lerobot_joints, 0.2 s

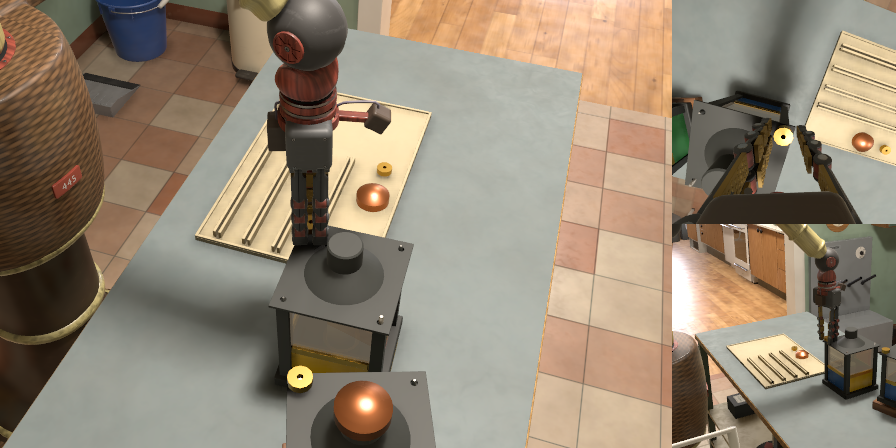R joints -1 24 28 84 0 43 150, 648 6 196, 1 0 -100, -51 86 0, 36. Torso joints 326. Base. Camera 977 -569 881, -31 62 -72, 88 47 2
{"j1.pos": -0.5, "j2.pos": 24.4, "j3.pos": 27.8, "j4.pos": 83.8, "j5.pos": 0.0, "j6.pos": 43.4, "j7.pos": 149.8, "grip.pos": 28, "t1.pos": 325.9, "forward.pos": 0.0, "left.pos": 0.0, "turn_left.pos": 0.0}

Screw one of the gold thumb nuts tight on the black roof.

{"j1.pos": -0.5, "j2.pos": 24.7, "j3.pos": 27.9, "j4.pos": 83.5, "j5.pos": 0.2, "j6.pos": 43.4, "j7.pos": 122.7, "grip.pos": 28, "t1.pos": 325.8, "forward.pos": 0.2, "left.pos": 0.0, "turn_left.pos": 0.0}
